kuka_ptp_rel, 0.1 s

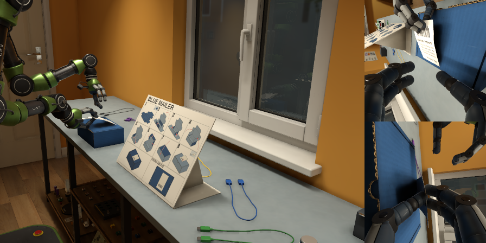R joints -40 -29 116 -12 -47 24, 418 -16 118, 91 38 -16, 17 0 99, 0, tips 0 -5 144, 12 6 145, -12 6 145. L joints -1 6 106 16 -111 -83, 492 73 162, 0 -82 -57, 0 57 -82, 33, tips 0 25 146, 12 -24 147, -12 -24 147. Torso joints 633. Base. Camera -101 -1456 533, 56 78 -28, 82 -57 2

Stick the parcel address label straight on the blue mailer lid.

R: PTP_REL {A1 1.36, A2 0.86, A3 1.10, A4 3.22, A5 -4.60, A6 -1.76}
R: GRIP(0.1)
L: PTP_REL {A1 -1.75, A2 0.24, A3 -0.29, A4 -0.09, A5 0.49, A6 1.65}
L: GRIP(32.2)
